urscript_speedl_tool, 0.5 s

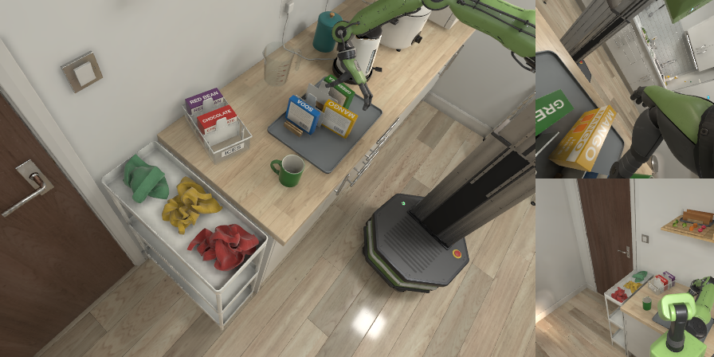R 366 878 877, -24 91 -35, 82 0 -58, 96, tips 15 -32 110, 21 126 111, 4 127 112, -13 127 108. Base. Camera 1049, 9 85 51, 100 -10 0

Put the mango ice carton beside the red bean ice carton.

speedl(in_tool([0.009, 0.000, 0.021, 0.00, 0.00, 0.00]), a=5)
rq_move(0)
set_thumb([0.000, 0.000, 0.000])
set_index([0.000, 0.000, 0.000])
set_middle([0.000, 0.000, 0.000])
set_ring([0.000, 0.000, 0.000])
set_base([0.000, 0.000, 0.000])
